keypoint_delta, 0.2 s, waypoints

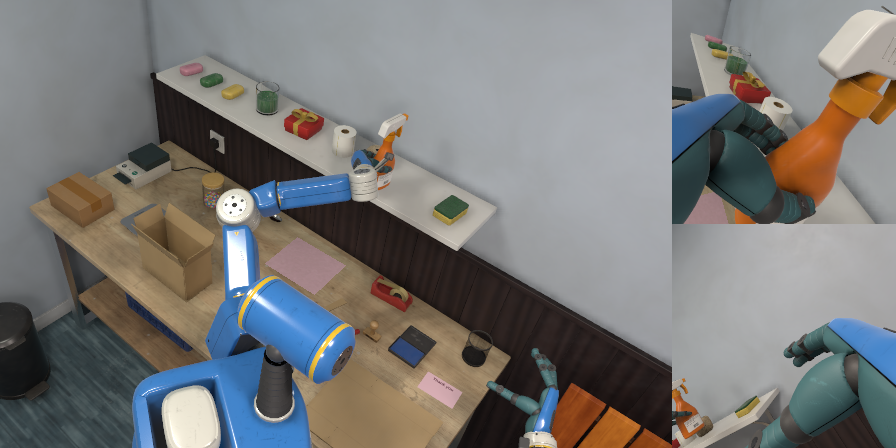R 477 996 715, -49 3 87, 81 -35 47, 96, tips 15 -12 123, 21 106 124, 4 106 125. L 225 965 1375, 66 43 62, 68 0 -73, 44, tips 13 -13 124, 21 -72 126, 4 -72 125. Base. Camera 2382, 7 66 75, 99 -10 0

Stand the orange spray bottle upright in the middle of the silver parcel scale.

R498500500500500499500500499 L467496491506500480538500468t504472495i500519495m500509497 B500499500
